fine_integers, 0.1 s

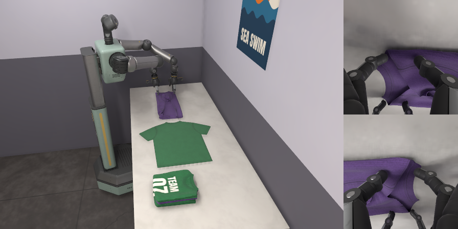R 470 140 828, 13 -3 -99, 25 97 1, 43, tips 0 -31 145, 23 103 129, 0 29 147, -23 102 129. L 619 95 828, -5 1 -100, -25 -97 1, 43, tips 0 31 145, 23 -103 129, 0 -29 147, -23 -102 129. Base. Camera -238 -1886 1939, 33 78 -54, 92 -40 -1
47013,14023,82798,3859,29795,-116,4261,0,-3083,14494,2303,10314,12872,0,2948,14696,-2303,10236,12895,61870,9467,82774,-31141,4037,726,4267,0,3130,14503,2303,-10254,12929,0,-2907,14700,-2303,-10218,12942,0,0,0

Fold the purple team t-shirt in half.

46992,14044,82603,3859,29794,-117,4298,0,-3111,14494,2303,10311,12883,0,2966,14693,-2303,10214,12913,61892,9452,82563,-31140,4043,731,4300,0,3156,14502,2303,-10266,12890,0,-2925,14696,-2303,-10207,12945,1,3,-2
